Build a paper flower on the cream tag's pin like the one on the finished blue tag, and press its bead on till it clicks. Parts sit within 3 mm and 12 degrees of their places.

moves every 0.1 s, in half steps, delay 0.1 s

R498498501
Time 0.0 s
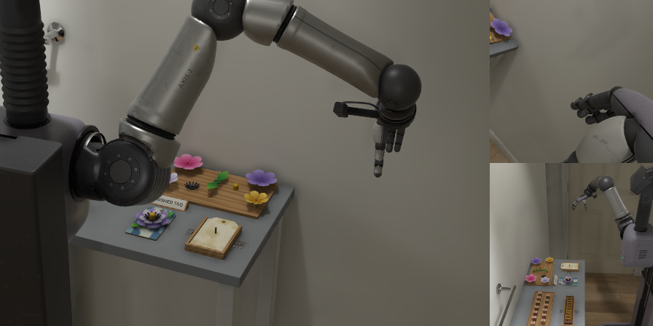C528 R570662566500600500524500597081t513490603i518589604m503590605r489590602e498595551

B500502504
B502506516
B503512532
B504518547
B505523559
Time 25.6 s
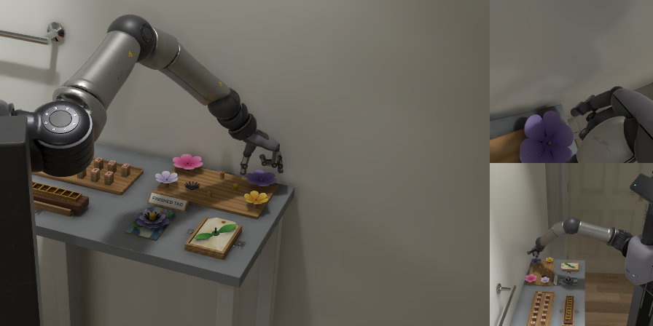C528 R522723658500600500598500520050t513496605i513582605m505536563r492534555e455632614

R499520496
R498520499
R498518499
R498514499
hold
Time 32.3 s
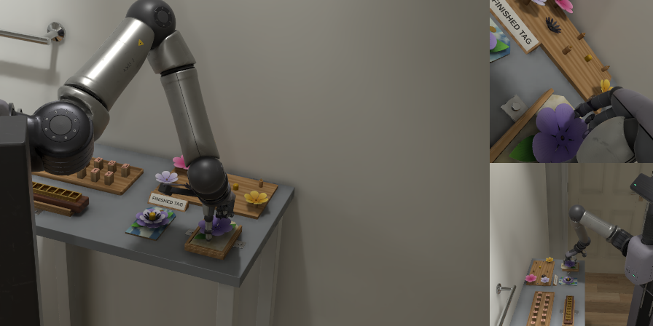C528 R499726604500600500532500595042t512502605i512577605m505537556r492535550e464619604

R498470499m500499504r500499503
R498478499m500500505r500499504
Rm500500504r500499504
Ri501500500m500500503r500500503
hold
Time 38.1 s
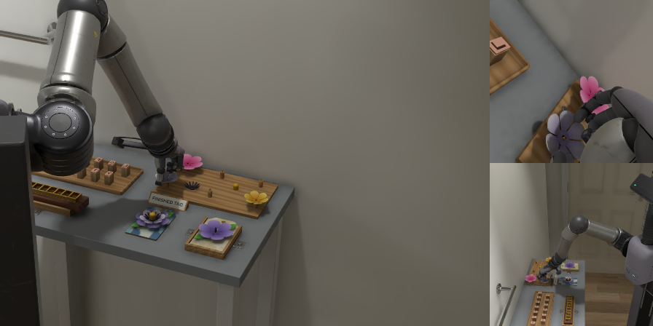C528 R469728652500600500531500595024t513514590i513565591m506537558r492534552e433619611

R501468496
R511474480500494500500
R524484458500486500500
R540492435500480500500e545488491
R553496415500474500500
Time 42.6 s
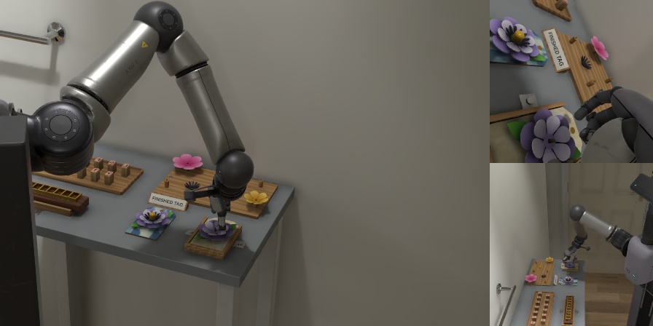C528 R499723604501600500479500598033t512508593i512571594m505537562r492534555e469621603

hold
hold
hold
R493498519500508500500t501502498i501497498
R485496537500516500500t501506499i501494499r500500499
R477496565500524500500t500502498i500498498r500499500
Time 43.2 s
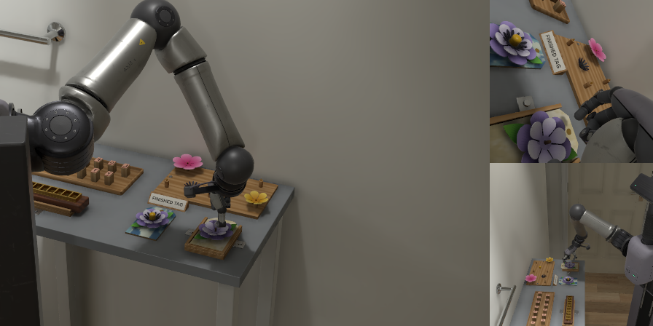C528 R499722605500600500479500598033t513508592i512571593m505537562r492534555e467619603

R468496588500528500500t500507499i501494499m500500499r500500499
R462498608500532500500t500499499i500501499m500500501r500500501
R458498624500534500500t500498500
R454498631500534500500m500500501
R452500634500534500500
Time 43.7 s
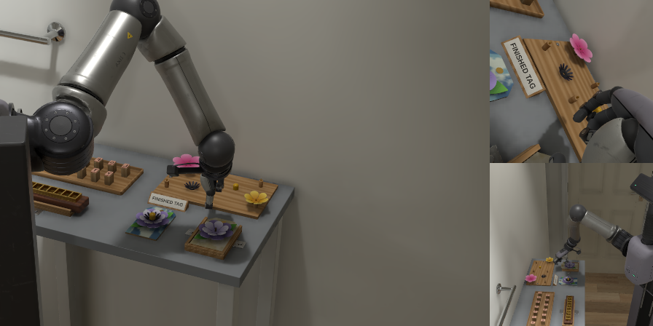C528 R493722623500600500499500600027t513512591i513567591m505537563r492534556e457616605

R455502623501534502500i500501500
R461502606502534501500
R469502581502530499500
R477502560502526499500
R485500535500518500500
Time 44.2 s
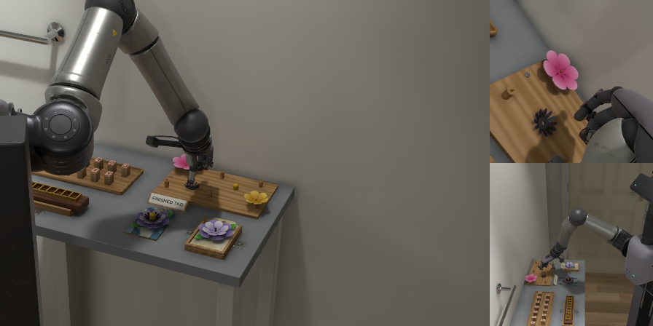C528 R485722648500600500524500597030t513510591i513568591m505537563r492534556e444616609

hold
hold
hold
hold
R499508498
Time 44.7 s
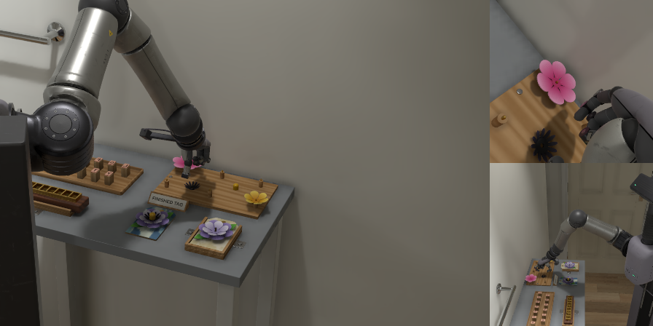C528 R483723652499600500530501595030t513510591i513568591m505537563r492534556e443617609

R499516498
R499528498
R501534498
R499534498501502498500
R500530500e490536517
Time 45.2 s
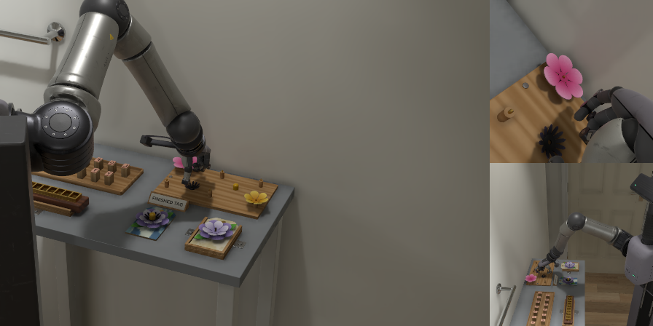C528 R483727652499600500530501595030t513510591i513568591m505537563r492534556e443620611

R498524499e489530513
R498520499500500500500e496522509
R498512499e500514506
R499506498
hold
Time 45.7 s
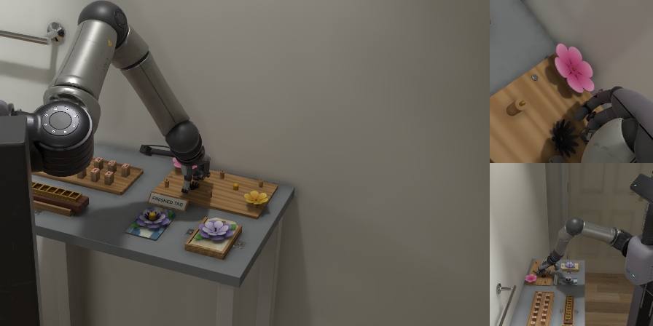C528 R484732652500600500531500595030t513510591i513568591m505537563r492534556e442626614

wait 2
Rt501510499i501492500
Rt501513499i501488500
Ri501488500
Rt501507500i500495500
Rt500498501i500499500
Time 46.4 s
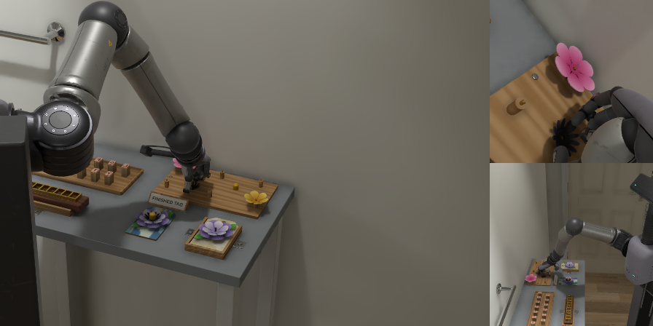C528 R484732652500600500531500595016t514520591i514559592m505537563r492534556e442626614

Rt499495500i500498499m500500498r500500498
Rt499495499m500500497
Rt500500499i501495499r500500497
Rm500500497
Rr500500498
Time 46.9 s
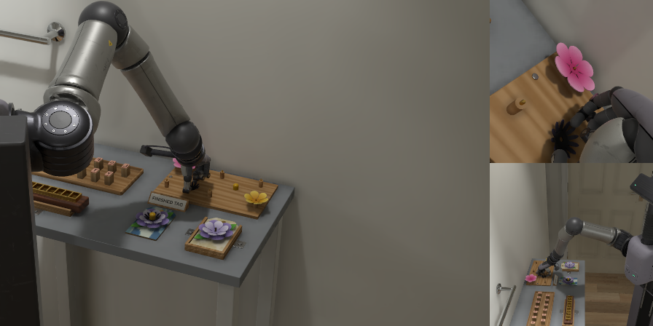C528 R484732652500600500531500595018t513516590i514557591m506537560r492534554e442626614

Rm500500498r500500498
Rr500501498
hold
R498492499
R498484499
R500474500
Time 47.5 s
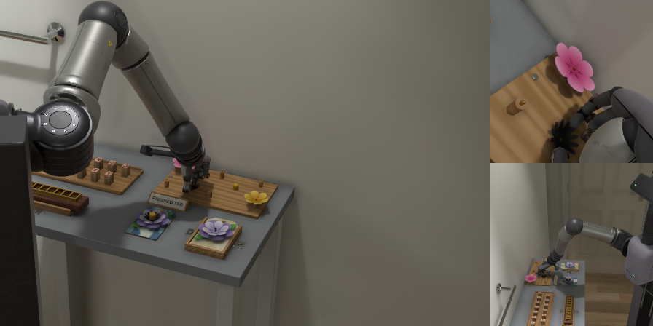C528 R484732652500600500531500595017t514517591i515557592m506537558r492535551e442625614

R501466496
R506468476500496500500
R513472451500494500500
R526478420500488500500
R534482397500486500500
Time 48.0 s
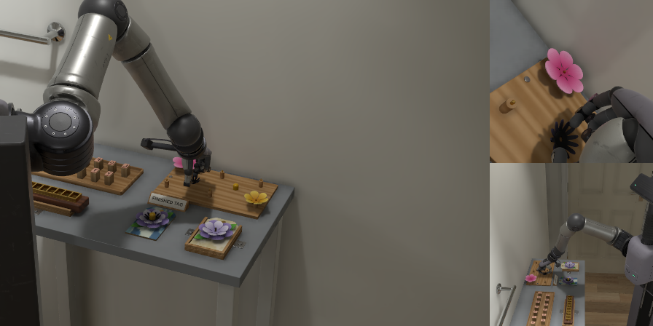C528 R485727649500600500529500596017t514517591i515557592m506537558r492535551e443620611

R539488379500484500500e542492486
R540494368500484500500e551502490
R542498366500484500500e559510490
R541502370500484500500e568518489
R536504384500484500500
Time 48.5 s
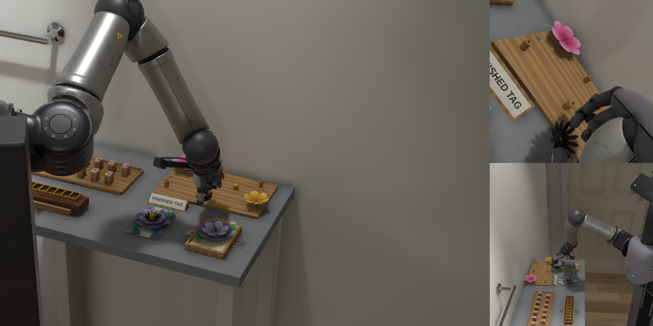C528 R493724625500600500519500598017t514517591i515557592m506537558r492535551e452619609

R529506405500486500500
R522504430500486500500
R513504451498488501500
hold
hold
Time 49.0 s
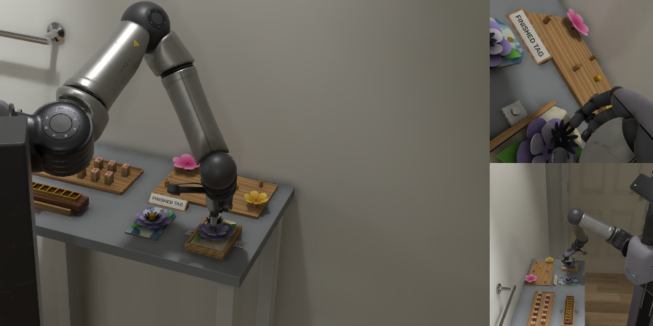C528 R499726606500600500509500600017t514517591i515557592m506537558r492535551e463623607

R499498496
R499498498
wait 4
R498500501
R498502501
R500506500502500499500
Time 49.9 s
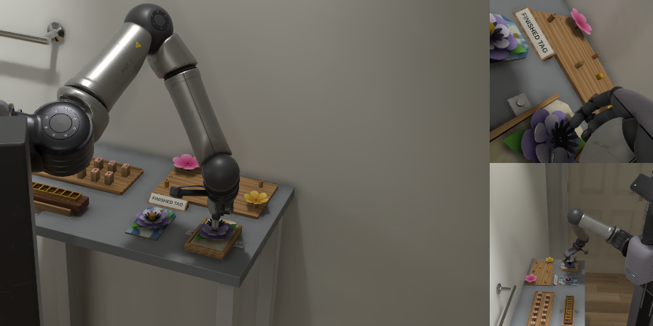C528 R499726605500600500507500600017t514517591i515557592m506537558r492535551e464623607

R500510500
R500512500
R498512501
hold
hold
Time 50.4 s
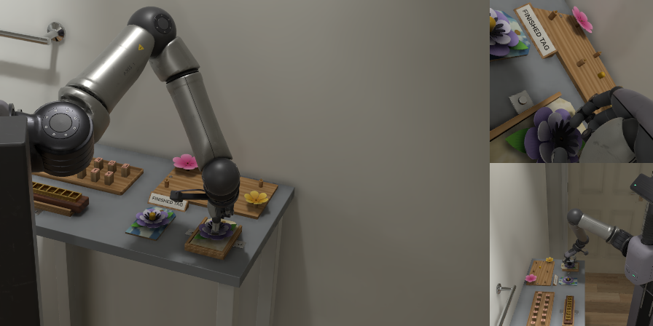C528 R499728605500600500507500600017t514517591i515557592m506537558r492535551e465625607

hold
hold
Rt499500500i500498500
R498496499t501500500i500499500
R498494499t500498500i500502500
R498490499t500497500i500503500
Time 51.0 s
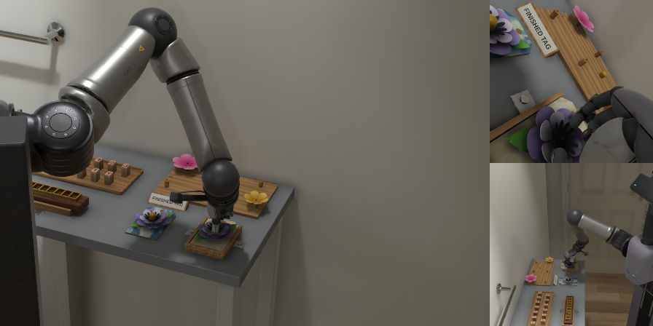C528 R499728605500600500507500600017t514517591i514557592m506537558r492535551e465625607

R498486499t499495500i499505500
R500482500t499497500i499507500m500500502r500499502
R498476501m500500503r500499503
R498472501t500501499m500500504r500499504
R498472499
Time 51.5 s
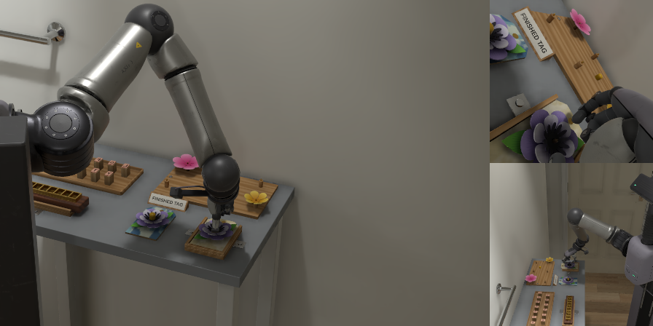C528 R499725605500600500507500600025t513513591i513564592m506537560r492534553e464623606

R498476499t500501500
R499484498r500500501
hold
hold
R498498501
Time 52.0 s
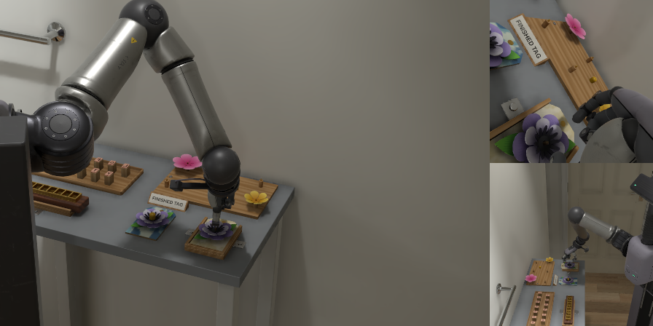C528 R499722605500600500507500600025t513514591i513565592m506537562r492534555e462621606

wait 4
Rt500499503i499503504
Rt501493510i498510511
Rt501484513i499518512
Rt500480509i501520507
Rt501482504
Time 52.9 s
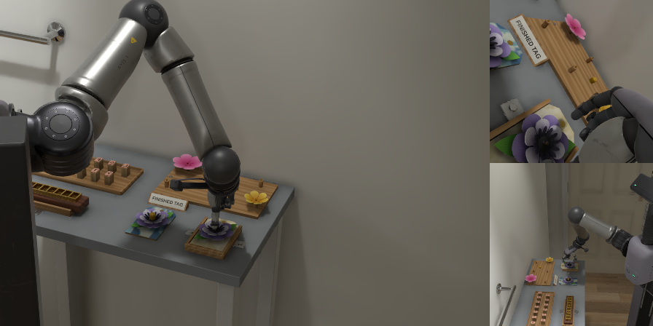C528 R499722605500600500507500600048t514500604i512583604m506537562r492534555e462621606

Rt499490500
Rt499495499i500501500
hold
R499498502t499504501i499491502
R501498518500506500500t500513501i500488501
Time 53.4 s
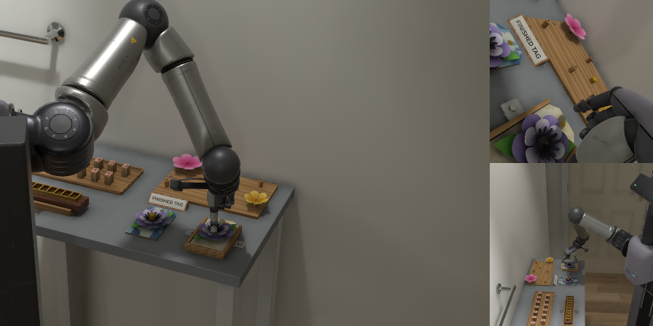C528 R499722605500600500507500600059t513490603i513588604m506537562r492534555e462621606

R504498538500512500500t500516501i500489501
R510498566500518500500t500513500i500489500
R514498587500522500500t500511500i500488500
R519498611500526500500t500513500i500488500
R521498627500526500500t500513500i500489500
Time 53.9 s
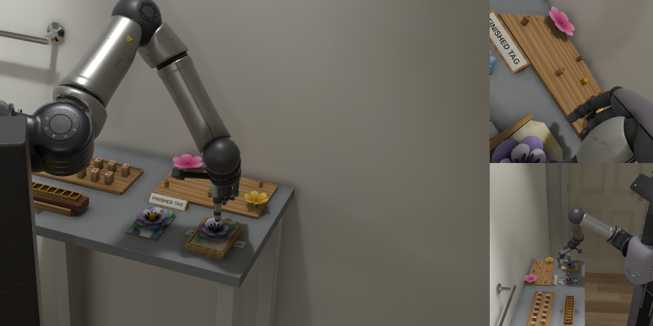C528 R502722619500600500519500598029t513510605i513567605m506537562r492534555e457620607

R521498635500528500500t500511500i500495500
R522500637500528500500t500503500i500495500
R518500626500528500500t500502500i500496500
R516502610501526498500t500502499i500494499
R513502586501524498500t501515496i502484496m500500498r500500498
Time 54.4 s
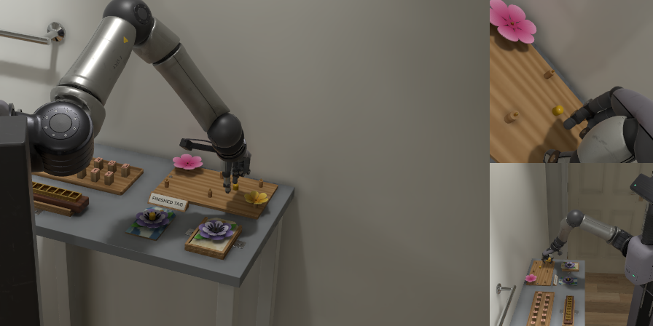C528 R506722645499600499538501593016t513520604i513559605m506537562r492534555e454622610

R509502562501520498500t500505499i501494499m499500500r500500499
R506500536502514499500t501514496i502486496m500500498r500500498
Rt499493502i498508502m500500502r500500501
hold
Ri498511503m500500502
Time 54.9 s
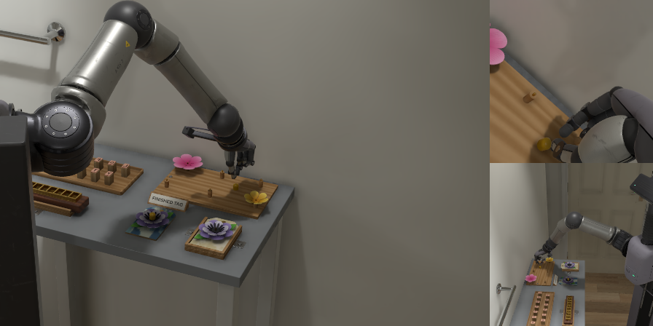C528 R508723653500600500546500589007t513525604i513553604m505537562r492534555e454624611

R498498499
hold
R498504499
R499514498500498500500
R499522498
R499528498498496501500
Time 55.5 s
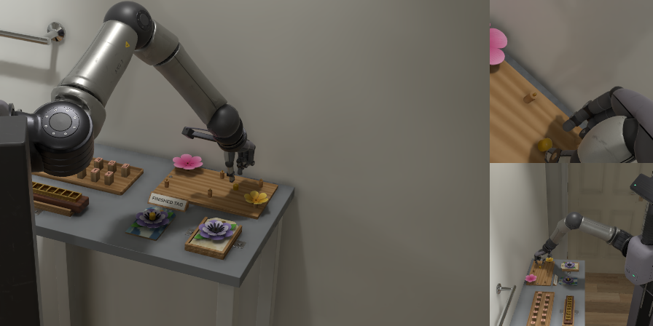C528 R508724653500600500546500589014t512521605i512558606m505537563r492534555e454626611

R499526498
R499524498
R498516499
hold
R498502499
